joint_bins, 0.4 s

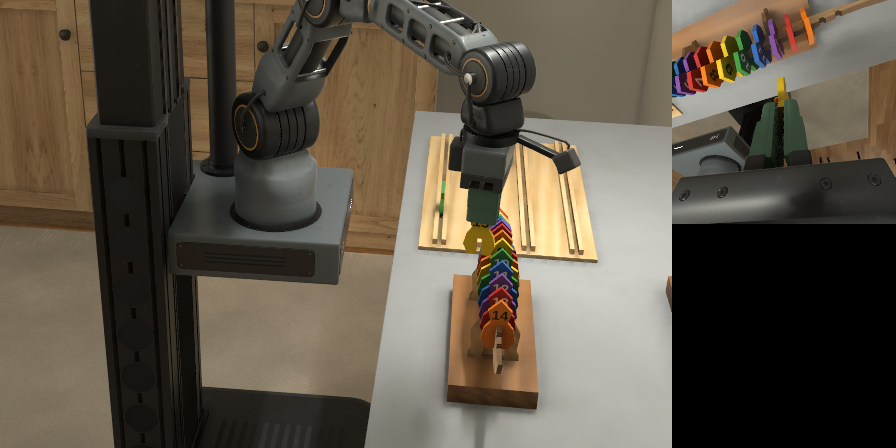R joints 50 27 72 0 81 -39, 386 -396 258, -1 0 -100, -19 -98 0, 6. Torso joints 397. Base. Camera 299 -1675 888, -7 89 -46, 100 9 2

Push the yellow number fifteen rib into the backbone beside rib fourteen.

143 166 79 128 139 86 0 128 128 128 128
